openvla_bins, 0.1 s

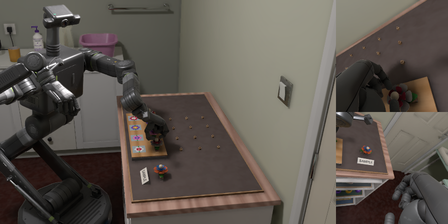R -373 15 1415, -2 90 44, 89 21 -40, 14, tips 17 27 106, 18 67 108, 6 43 74, -10 40 66, -21 39 60. L -48 119 1649, -2 90 43, -89 18 -42, 10, tips 18 -29 106, 18 -63 108, 7 -44 64, -10 -42 57, -22 -42 51. Base. Camera 893, 2 -90 -43

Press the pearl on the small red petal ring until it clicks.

128 128 128 128 128 128 36 128 128 128 128 128 128 128 128 128 128 128 128 128 128 128 128 128 128 128 128 128 25 128 128 128 128 128 128 128 128 129 128 128 128 127 128 127 128 128 128
